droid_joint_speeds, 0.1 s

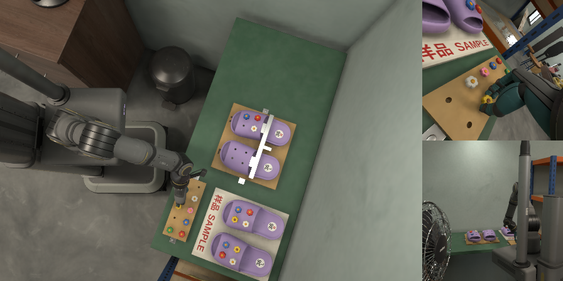R joints 23 37 7 113 -64 47 136, 405 -215 27, 0 0 -100, -20 -98 0, 19, tips 13 19 105, 18 49 107, 3 53 105. Torso joints 538. Base. Camera 510 -187 1236, 0 15 -99, 100 0 0

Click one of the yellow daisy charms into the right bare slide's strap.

[0.00, 0.00, 0.00, 0.00, 0.00, 0.00, 0.00, 0.97, -0.002, 0.036, -0.019, -0.002, -0.022, -0.010, 0.000, -0.020, -0.010, 0.000, 0.000, 0.000, 0.00]
